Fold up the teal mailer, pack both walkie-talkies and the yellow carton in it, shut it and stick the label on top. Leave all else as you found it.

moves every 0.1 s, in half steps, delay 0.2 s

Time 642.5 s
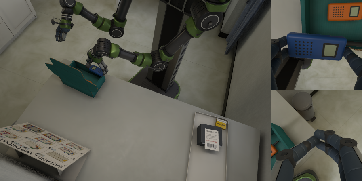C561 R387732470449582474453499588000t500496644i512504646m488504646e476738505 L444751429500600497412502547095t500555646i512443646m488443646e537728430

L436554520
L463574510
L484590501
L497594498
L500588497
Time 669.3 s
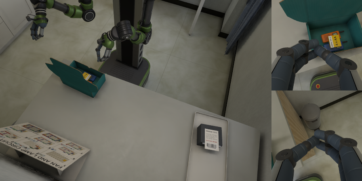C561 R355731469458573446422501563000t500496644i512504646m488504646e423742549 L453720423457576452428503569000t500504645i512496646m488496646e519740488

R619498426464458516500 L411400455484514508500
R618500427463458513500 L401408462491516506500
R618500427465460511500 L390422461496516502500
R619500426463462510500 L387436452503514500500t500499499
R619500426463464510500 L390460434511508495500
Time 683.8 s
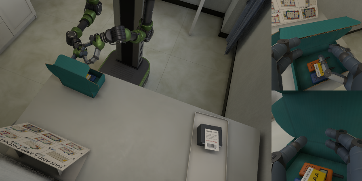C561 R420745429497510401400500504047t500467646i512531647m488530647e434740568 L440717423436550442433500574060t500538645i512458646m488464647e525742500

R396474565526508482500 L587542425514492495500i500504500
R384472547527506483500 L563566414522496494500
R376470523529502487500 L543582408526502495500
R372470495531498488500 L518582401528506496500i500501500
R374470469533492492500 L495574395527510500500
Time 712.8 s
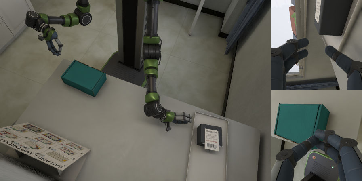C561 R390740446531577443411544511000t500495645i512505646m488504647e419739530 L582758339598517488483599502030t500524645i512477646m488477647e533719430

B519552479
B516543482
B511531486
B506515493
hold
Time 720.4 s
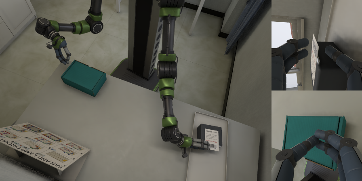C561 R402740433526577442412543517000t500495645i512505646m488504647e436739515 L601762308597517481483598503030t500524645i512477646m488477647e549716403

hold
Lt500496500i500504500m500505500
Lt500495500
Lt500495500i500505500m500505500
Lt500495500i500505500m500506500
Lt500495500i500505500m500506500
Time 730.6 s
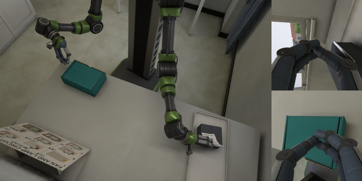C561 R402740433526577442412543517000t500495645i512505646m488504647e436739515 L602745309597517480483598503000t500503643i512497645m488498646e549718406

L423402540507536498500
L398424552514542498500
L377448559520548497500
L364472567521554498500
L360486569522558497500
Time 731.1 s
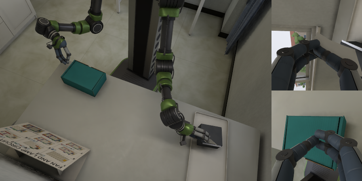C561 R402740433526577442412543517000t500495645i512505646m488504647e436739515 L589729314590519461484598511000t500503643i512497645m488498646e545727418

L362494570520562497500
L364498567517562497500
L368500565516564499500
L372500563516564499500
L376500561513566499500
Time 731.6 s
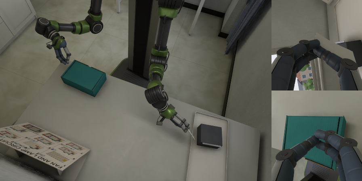C561 R402740433526577442412543517000t500495645i512505646m488504647e436739515 L562727326569525432493596529000t500503643i512497645m488498646e541736436

L382498560512566501500
L386498558509566502500
L390498558506566502500
L393500558503566500500
L395500559503568500500
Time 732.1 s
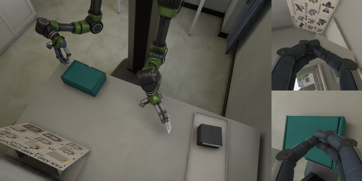C561 R402740433526577442412543517000t500495645i512505646m488504647e436739515 L538727337534532412508593536000t500503643i512497645m488498646e542740449

L398500562501568498500
L398500564500568500500
L399500567498568499500
L399500570498568499500
L401500571497568498500
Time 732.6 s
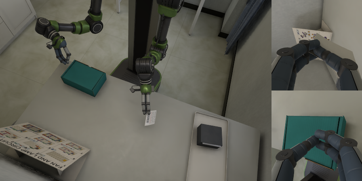C561 R402740433526577442412543517000t500495645i512505646m488504647e436739515 L516727348493533406523592531000t500503643i512497645m488498646e545742461

L403502575497566498500
L404502576497566498500
L405502579495566496500
L405502582494568495500
L407502583492568494500
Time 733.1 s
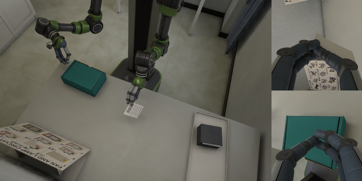C561 R402740433526577441412543517000t500495645i512505646m488504647e436739515 L496728362454532417535592516000t500503643i512497645m488498646e549742469

L407502586492568494500
L412502587491566496500
L412504589489566495500
L417504590488566493500
L417504593486566495500
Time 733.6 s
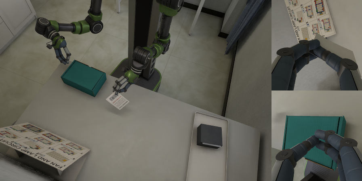C561 R402740433526577441412543517000t500495645i512505646m488504647e436739515 L477728378424531443541591494000t500503643i512497645m488498646e551742473

L420504593485566494500
L420504593484566495500
L423502592482566497500
L423502592482564497500
L423502592481564499500
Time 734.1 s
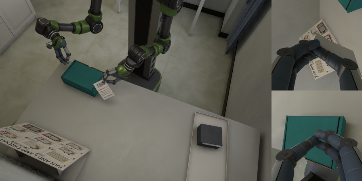C561 R402740433526577441412543517000t500495645i512505646m488504647e436739515 L461729396408530477537587468000t500503643i512497645m488498646e552742472

L423502592480564497500
L422502589478564499500
L422502589478564499500
L422502589479564502500
L421502591478564503500
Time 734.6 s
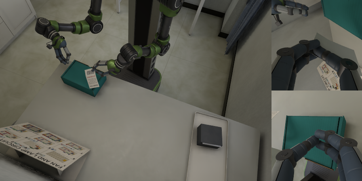C561 R402740433526577441412543517000t500495645i512505646m488504647e436739515 L445730415406532513519581445000t500503643i512497645m488498646e548742468

L426502587479560505500
L447502565483544503500
L469500539
hold
hold
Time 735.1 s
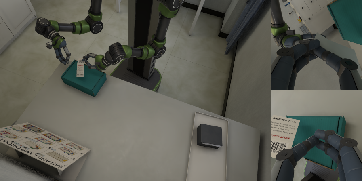C561 R402740433526577441412543517000t500495645i512505646m488504647e436739515 L432731431416534543495573432000t500503643i512497645m488498646e540741463

hold
hold
hold
hold
L504500501
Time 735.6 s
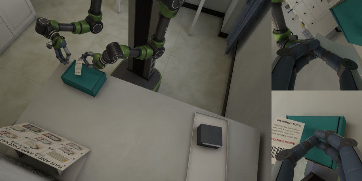C561 R402740433526577441412544517000t500495645i512505646m488504647e436739515 L431731432417534545493572431000t500503643i512497645m488498646e540741462

L506500499
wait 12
L502498501
hold
hold
hold
hold
hold
hold
hold
hold
hold
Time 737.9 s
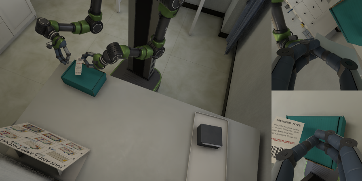C561 R402740433526577441412544517000t500495645i512505646m488504647e436739515 L431731432417534545493572431000t500503643i512497645m488498646e540741462

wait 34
L491522498499504502500
L482544494499508502500
L476564492499510502500
L482570491499510502500
L501568496
R506500499 L522562501
R528510488504500498500 L536556504
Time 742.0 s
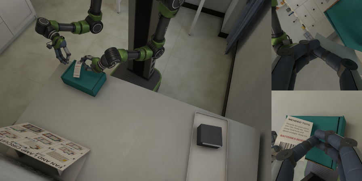C561 R402740433526577441412544517000t500495645i512505646m488504647e436739515 L428740431419534549489572431000t500503643i512497645m488498646e540741462

R553524475511498495500 L541552505
R574534463516498492500 L538550506
R581540457517498490500 L534548505
R577548460514498491500 L524536505
R566556467513500492500
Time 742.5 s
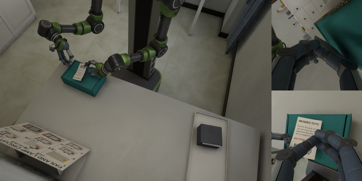C561 R409744429529579446413545519000t500495645i512505646m488504647e440739514 L434751431420534549488571431000t500503643i512497645m488498646e547742467

R547562477
R527566487
R512560497
R506550499 L502498501
R503530502 L502492507
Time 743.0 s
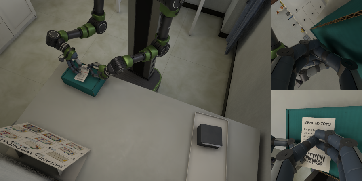C561 R419755424532581452415547522000t500495645i512505646m488504647e444740516 L436755432420534549488571431000t500503643i512497645m488498646e549742469

R502518501 L503486512
Rt500507497i500496498m500499499 L505484514t500495497i500502498m500504497
Rt500516492i500489495m500492496 Lt500507500i500491501m500491500
Rt500524486i500483491m500487493 Lt500515502i500485502m500485501
Rt500524485i500484491 Lt500516502i500485502m500482502
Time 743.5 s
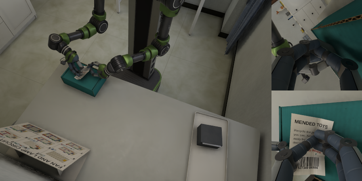C561 R419759424532581451415547522000t500494645i512503645m488498643e444740516 L436754433420534549488571431000t500504643i512497645m488499645e549742469

Rt500522486 Lt500515502m500487501
Lt500514503m500494501
Lt500514503
Rt500520488 Lt500514503
Lt500514504
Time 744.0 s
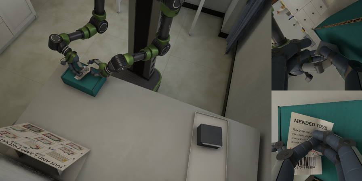C561 R419759424532581451415547522000t500498643i512501644m488496642e444740516 L437752433420534549488571431017t500515643i512481647m488481647e550742469

L499502502
L514500508
L532500514t500501501
L549498518t500497500
L560498519t500499499i500494500m500494500
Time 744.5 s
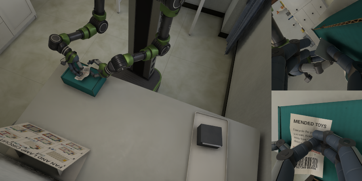C561 R419759424532581451415547522000t500498643i512501644m488496642e444740516 L438753434420534549488571431032t500529647i512481647m488480647e551742470

L571494512t500506498i500486500m500487500
L582486503
L595474483
L603464464
L608458450
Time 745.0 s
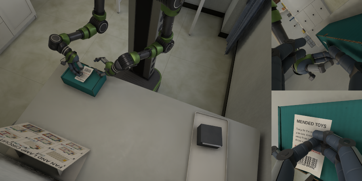C561 R419759424532581451415547522000t500499643i512501644m488496642e444740516 L450752436420534549488571431047t500533646i512469647m488469647e559741478

L610454444
L613452441
L607454442
L579464456
hold
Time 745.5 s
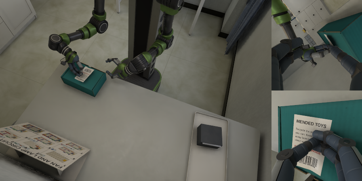C561 R419759424532581451415547522000t500499643i512501644m488496642e444740516 L470744426420534549488571431050t500534645i512467647m488468647e556741482

hold
hold
hold
L502500501
hold
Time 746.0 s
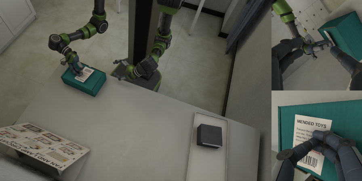C561 R419759424532581451415547522000t500499643i512501644m488496642e444740516 L478740422420534549488571431050t500534645i512467647m488468647e553741481

R502500501
R500496497
R489496477
R480496460
R489496475
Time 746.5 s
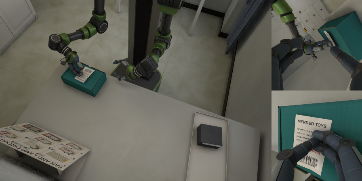C561 R419759423532581452415547522000t500499643i512501644m488496643e444740515 L478741422420534549488571431050t500534645i512467647m488468647e553741481

R508498506
R529498541
R543498564t500519488i500486492
R547498574
R551498572t500517490i500488494m500490495
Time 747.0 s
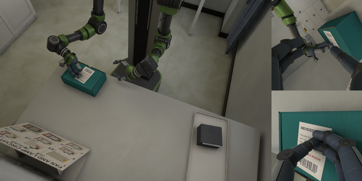C561 R420759422532581452415547522000t500499643i512501644m488497643e445741517 L478741421420534549488571431050t500534645i512467647m488468647e553741481

R554498545t500511493i500493496m500495497
R555498510t500505498i500498499m500501500
R531500471t500499500i500502501m500505502
R500500446t500497501i500503501m500505502
R474500431m500505502
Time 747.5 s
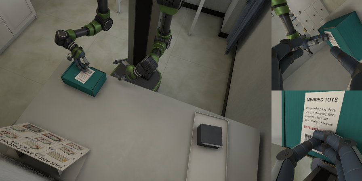C561 R429759431532581451414547522000t500498643i512503645m488499644e453742525 L478740422420534549488571431050t500534645i512467647m488468647e553741481

R460498426t500498500
R456500425m500506502
R460500426t500498500
R489500440t500498500m500507503
R522500459t500498500
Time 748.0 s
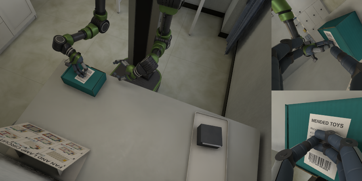C561 R424759418532581452415547522000t500496644i512505646m488498643e444740513 L478740422420534549488571431050t500534645i512467647m488468647e553741481

R545500496t500498500
R554500532t500497500i500499500m500508503
R555500560
R554500575m500509504
R554500579t500497501
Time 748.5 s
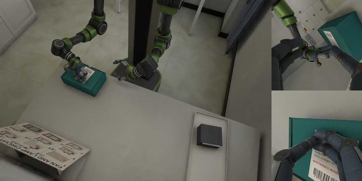C561 R428759414532581452414547522000t500494643i512505646m488499643e446740515 L478741421420534549488571431050t500534645i512467647m488468647e553741481

R549500575
R536500556
R521496535
R510472517t500503498i500496499m500503501
R497448508t500507496i500493497m500499499
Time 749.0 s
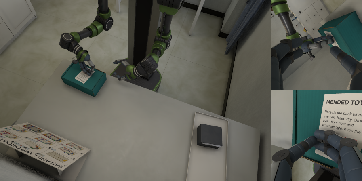C561 R437759427532581451414547522000t500492643i512504646m488502644e454742526 L478740422420534549488571431050t500534645i512467647m488468647e553741481

R457440511495504511500t500499499i500502499m500505500
R413448518491510523500t500481503i500519502m500521503
R376460523488516531500t500473504i500526502m500527503
R358468528487518535500t500473502i500523501m500526501
R351470527488520536500t500485501i500516500m500515500
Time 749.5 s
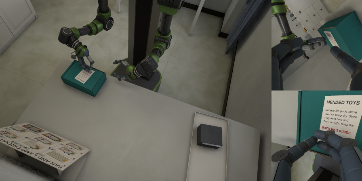C561 R430751430526582448412542523013t500484644i512512646m488515647e452742524 L478741421420534549488571431050t500534645i512467647m488468647e553741481

R348472528490518537500t500494500m500507499
R348472528494518538500m500501499
R348472528494516538500
R349472526498514536500t500501500
R357474526498514533500
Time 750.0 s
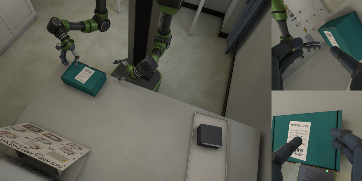C561 R401745434500581441408523532052t500464645i512532647m488534647e445741520 L478740422420534549488571431050t500534645i512467647m488468647e553741481

R394480519499510524500
hold
Rt500501500m500499500
R495496504
hold
